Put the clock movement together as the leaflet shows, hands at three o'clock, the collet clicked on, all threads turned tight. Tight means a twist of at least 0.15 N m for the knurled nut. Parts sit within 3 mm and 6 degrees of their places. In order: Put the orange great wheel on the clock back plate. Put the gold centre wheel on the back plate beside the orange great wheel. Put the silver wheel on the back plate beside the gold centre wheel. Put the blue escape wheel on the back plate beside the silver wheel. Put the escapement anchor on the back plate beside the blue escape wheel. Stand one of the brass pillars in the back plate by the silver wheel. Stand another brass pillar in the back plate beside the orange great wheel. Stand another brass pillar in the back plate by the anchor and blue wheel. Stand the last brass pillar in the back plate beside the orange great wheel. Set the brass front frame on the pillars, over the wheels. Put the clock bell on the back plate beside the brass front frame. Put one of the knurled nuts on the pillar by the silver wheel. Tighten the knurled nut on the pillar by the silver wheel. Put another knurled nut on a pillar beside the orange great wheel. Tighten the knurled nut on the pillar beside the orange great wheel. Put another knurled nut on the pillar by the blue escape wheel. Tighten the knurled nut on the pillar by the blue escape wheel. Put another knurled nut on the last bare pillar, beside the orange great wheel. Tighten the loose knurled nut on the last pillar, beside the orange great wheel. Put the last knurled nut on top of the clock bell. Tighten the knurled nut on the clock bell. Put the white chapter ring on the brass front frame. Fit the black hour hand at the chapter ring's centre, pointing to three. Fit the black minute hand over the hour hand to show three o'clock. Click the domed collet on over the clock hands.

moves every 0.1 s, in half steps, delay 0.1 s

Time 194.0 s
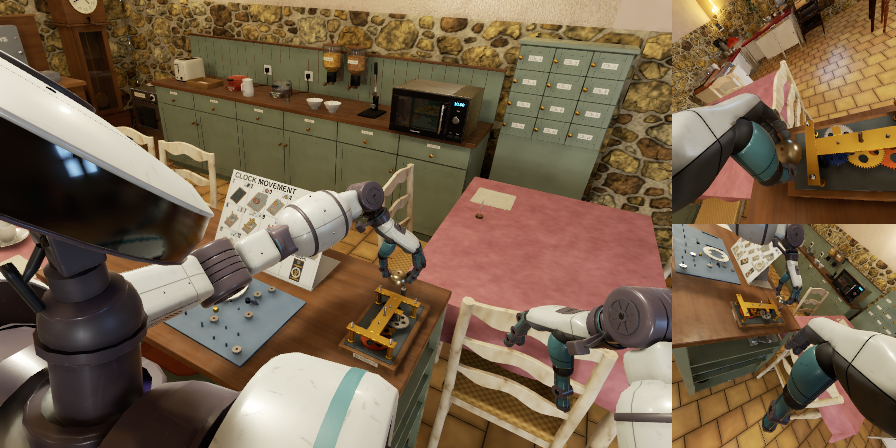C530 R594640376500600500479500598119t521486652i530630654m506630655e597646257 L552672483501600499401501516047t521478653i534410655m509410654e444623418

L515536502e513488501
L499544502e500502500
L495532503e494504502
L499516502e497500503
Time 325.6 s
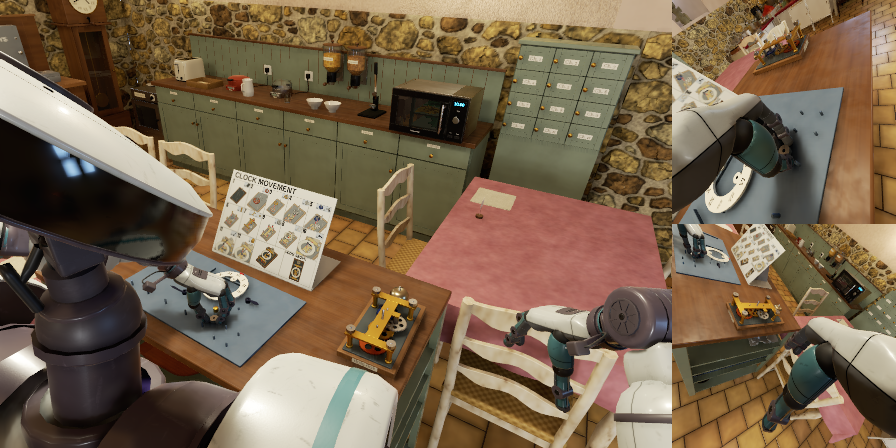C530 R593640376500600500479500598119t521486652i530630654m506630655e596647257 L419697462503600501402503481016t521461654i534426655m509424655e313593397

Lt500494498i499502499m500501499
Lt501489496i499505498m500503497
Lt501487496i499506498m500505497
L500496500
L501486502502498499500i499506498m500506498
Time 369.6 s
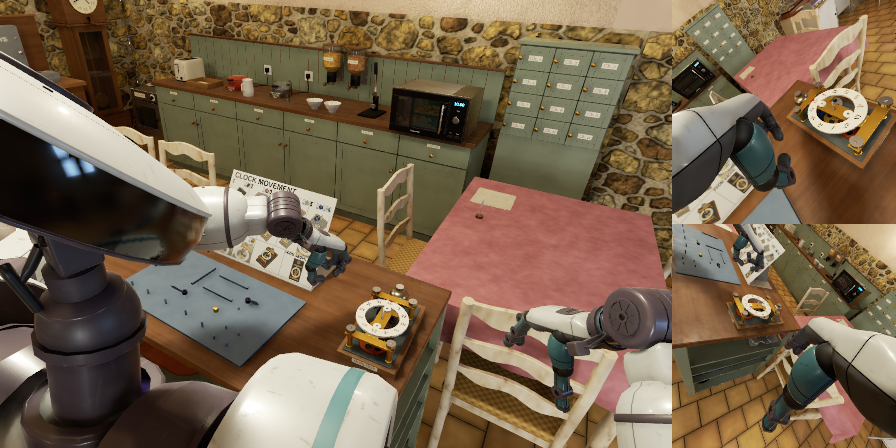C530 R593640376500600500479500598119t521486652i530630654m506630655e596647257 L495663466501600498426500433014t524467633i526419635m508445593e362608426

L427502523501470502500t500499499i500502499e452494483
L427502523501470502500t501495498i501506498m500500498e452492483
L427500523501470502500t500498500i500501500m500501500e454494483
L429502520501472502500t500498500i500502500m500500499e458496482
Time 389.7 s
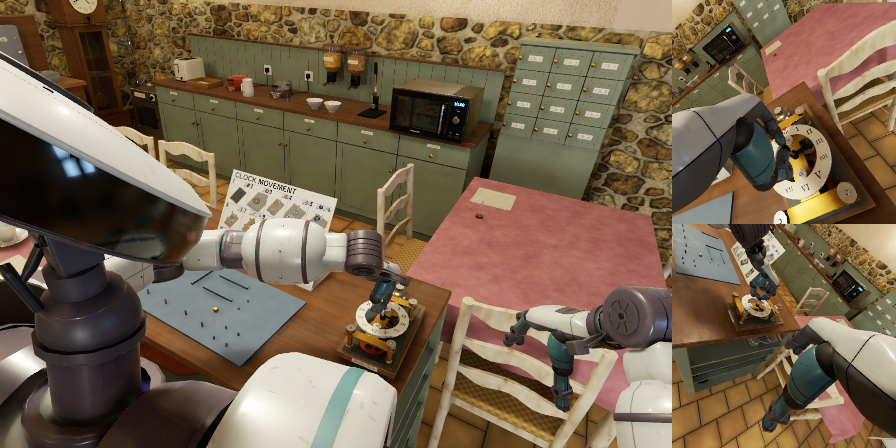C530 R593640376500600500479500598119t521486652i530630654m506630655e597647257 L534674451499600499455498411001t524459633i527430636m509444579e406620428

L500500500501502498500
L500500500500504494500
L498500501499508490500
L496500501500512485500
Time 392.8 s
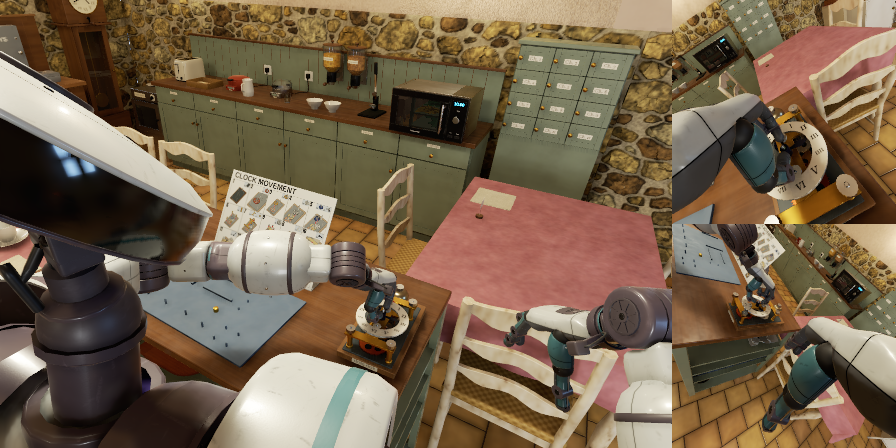C530 R593640376500600500479500598119t521486652i530630654m506630655e596647257 L534680452511599498447504415009t524463633i526421636m509447588e398626426

L486476504502504499500
L465482507502512501500
L437492510502522501500m500500501
L411498517502530501500e399474499
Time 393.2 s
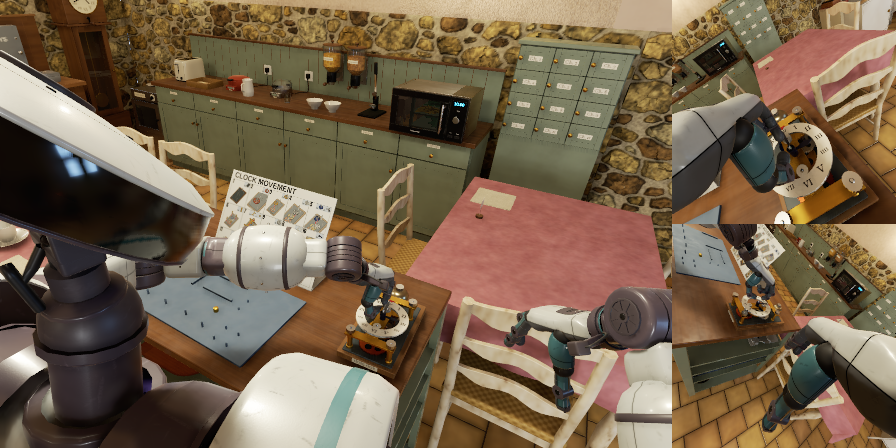C530 R593640376500600500479500598119t521486652i530630654m506630655e596647257 L530676453510599499442505418010t524463633i526421635m509446592e390623427

L396500521502534501500e385466497
L390498522502536501500e383462489
L390500520501536504500e388462483
L392500520501536504500e396458480
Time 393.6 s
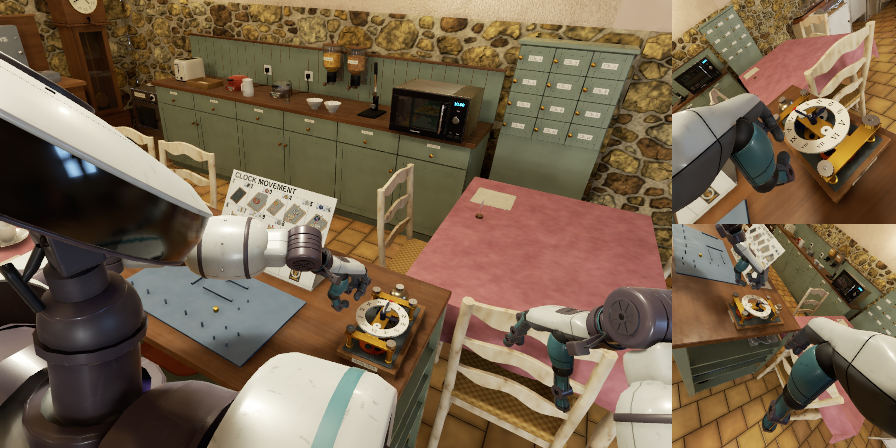C530 R593640376500600500479500598119t521486652i530630654m506630655e596647257 L508676457508600500424506435010t524463633i526421635m509446593e366615425

L392502520501538502500e403458476
L392498522501538502500e411458474
L390500522501536502500e418464472
L390502520499536504500
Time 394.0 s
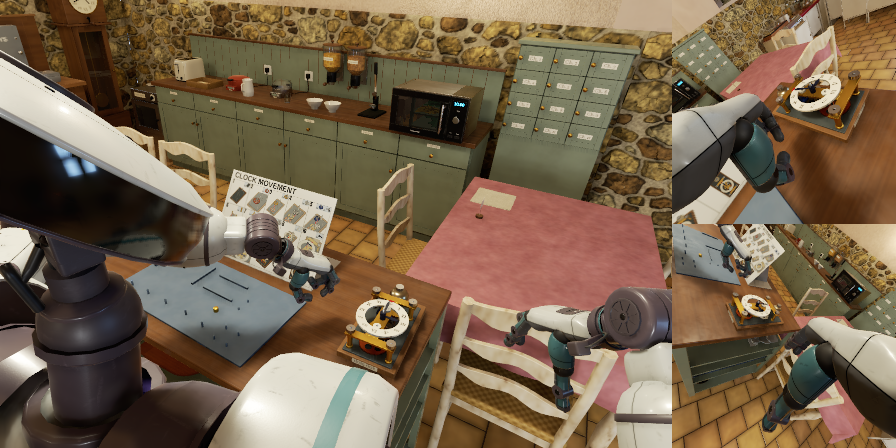C530 R593640376500600500479500598119t521486652i530630654m506630655e596647257 L485676461506600500409506458010t524463633i526421635m509446593e346607419

L390500522499536504500
L392500522501536502500
L392504520499538502500
L390506520499538504500e458496472
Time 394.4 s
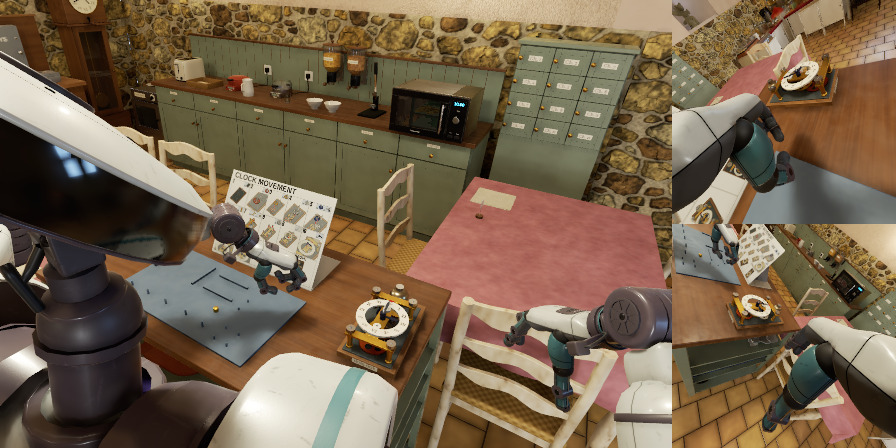C530 R593640376500600500479500598119t521486652i530630654m506630655e596647257 L462676466504600500401504484010t524463633i526421635m509446593e333605412

L394516521499536504500e465498476
L398536520499534504500e476508479
L399554518499534504500e483518484
L404558519499534504500e490518486
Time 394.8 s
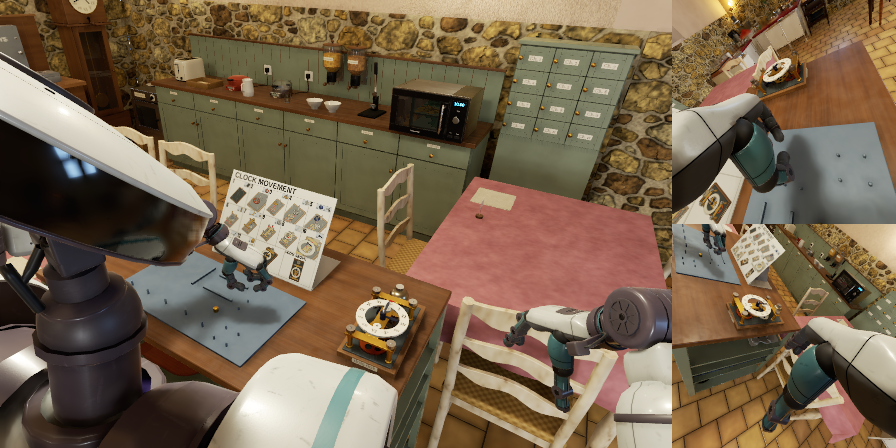C530 R593640376500600500479500598119t521486652i530630654m506630655e597647257 L439681470502600500401502510010t524463633i526421635m509446593e327606407

L411564517499530504500e498520492
L422562516499526502500e503518495
L443558511499520502500
L472540505
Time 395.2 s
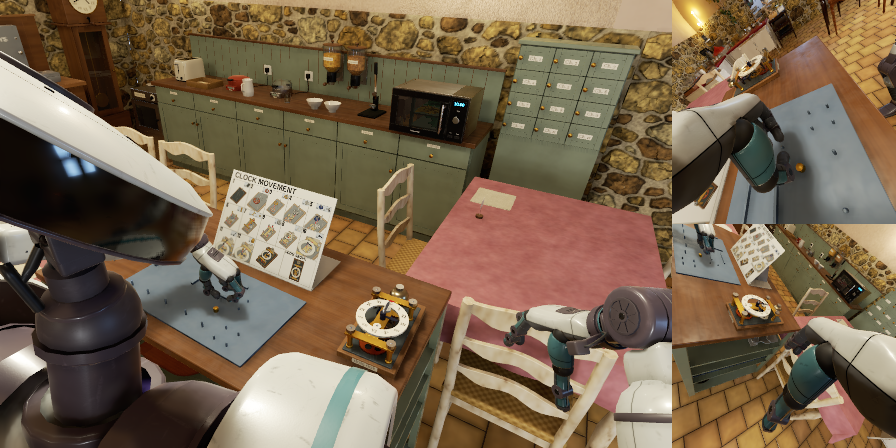C530 R593640376500600500479500598119t521486652i530630654m506630655e596647257 L421694473501600500405501530010t524463633i526421635m509446593e326610406

L492518502
hold
L499502498501500502500
hold
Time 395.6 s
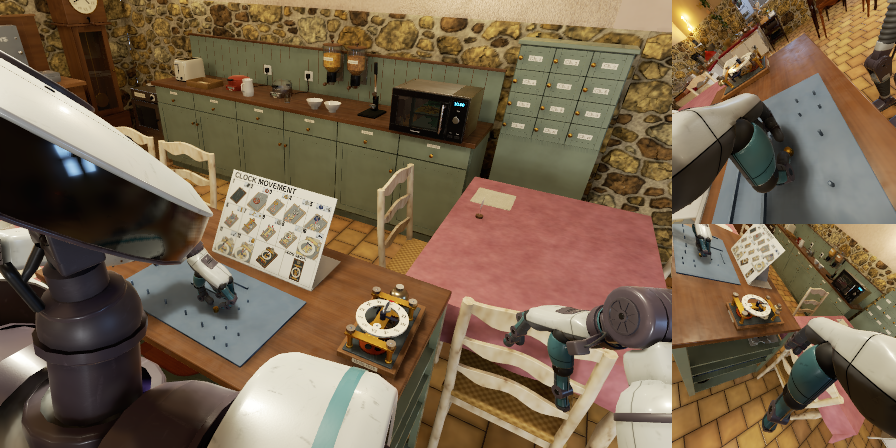C530 R593640376500600500479500598119t521486652i530630654m506630655e597647257 L419698474501600500405501533010t524463633i526421635m509446593e327611406

hold
hold
L502506499501500502500
L502510499
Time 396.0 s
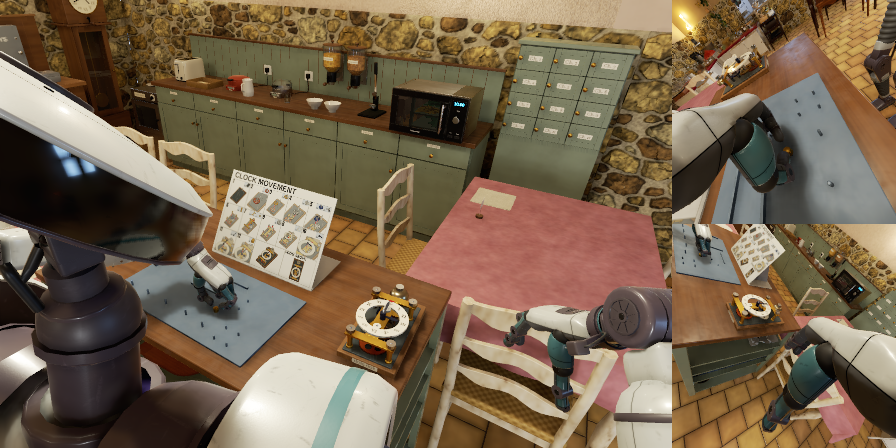C530 R593640376500600500479500598119t521486652i530630654m506630655e597647257 L419698474500600500405500533010t524463633i526421635m509446593e327611406

L500512500
L500510500
L500508500
hold
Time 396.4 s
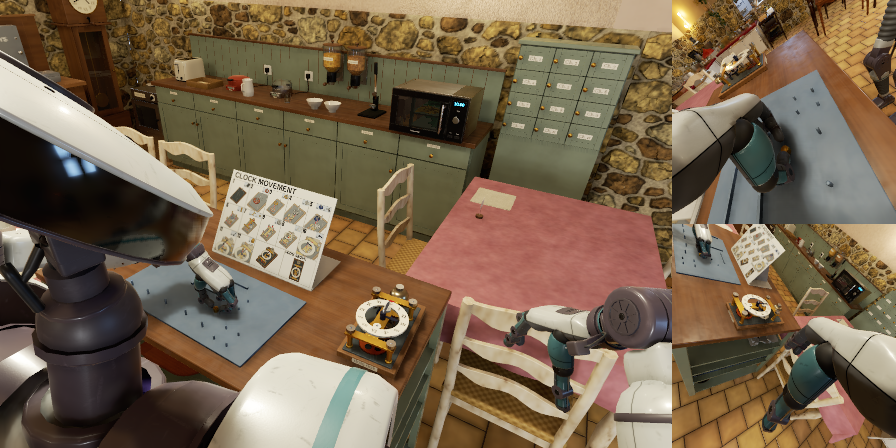C530 R593640376500600500479500598119t521486652i530630654m506630655e596647257 L420700474499600500405500533010t524463633i526421635m509446593e328612406

hold
Lt500499500i500501500
Lt500495500i500505500
hold
Li500505500
Lt500497500i500505500
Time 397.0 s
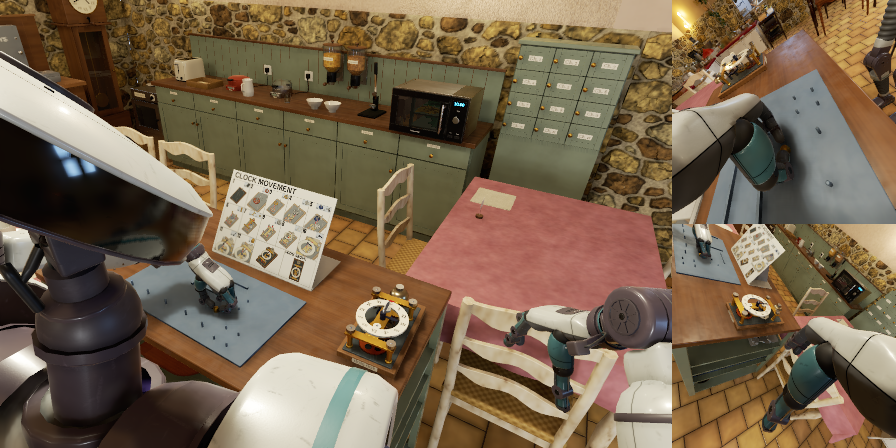C530 R593640376500600500479500598119t521486652i530630654m506630655e596647257 L419701474499600500405499533003t524459633i527425635m509446593e328612406

Li500505500
Lt500497500i500505500
Lt500501499i500501499
Lt501498498i501502498m500500498
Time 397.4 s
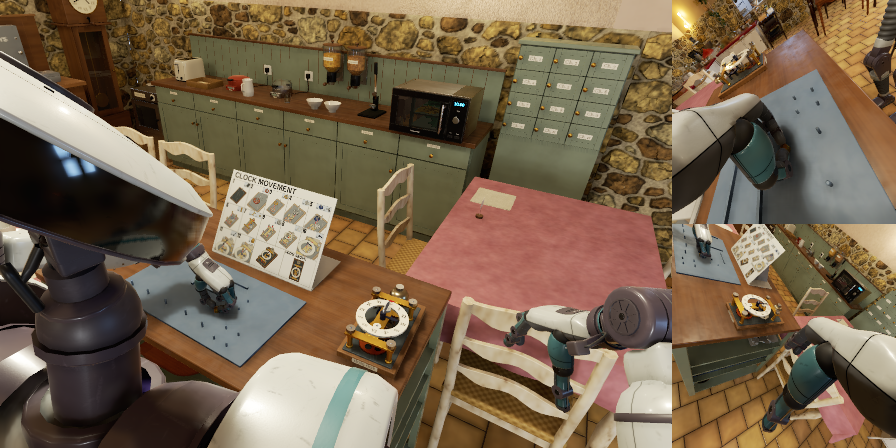C530 R593640376500600500479500598119t521486652i530630654m506630655e596647257 L420700474499600500405499533000t524457634i527429636m509446593e328612406

Lm500501496
L500500500t501496499i501503499
L500494500m500500496
L500486500m500500496
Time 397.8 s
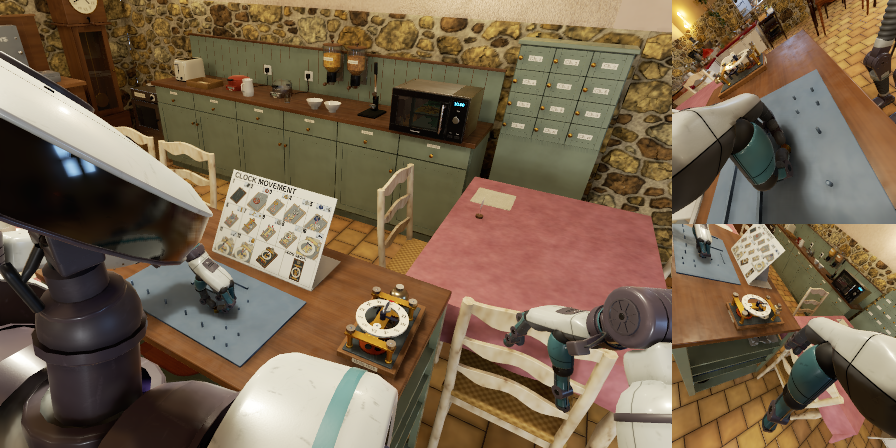C530 R593640376500600500479500598119t521486652i530630654m506630655e596647257 L419700474499600500405499533000t524457633i528429635m509446589e328612406

L506466498i500503499
L515446496m500499497
L539432492e503474512
L565430489e516474521
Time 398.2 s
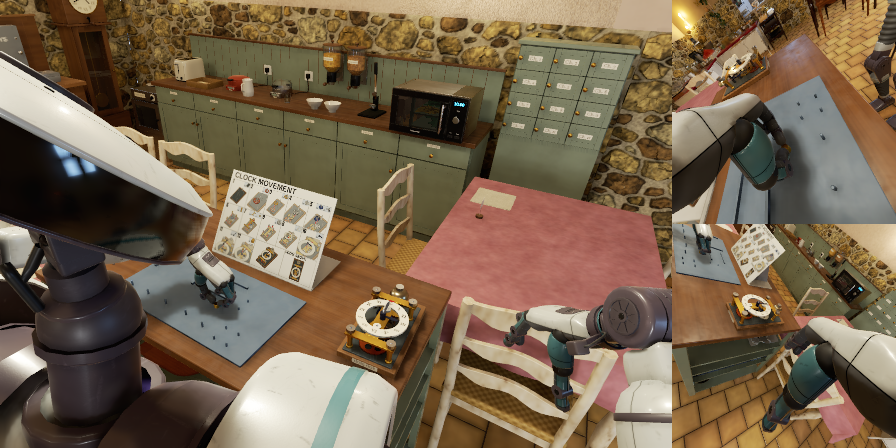C530 R593640376500600500479500598119t521486652i530630654m506630655e597647257 L422692473499600500405499533000t524457633i527429635m509446585e327608407

L583432487t500495498i500504498m500500498e525480526
L589434483e532484529
L591438483t501494498i501506498m500500497e537486530
L593444484e543488532
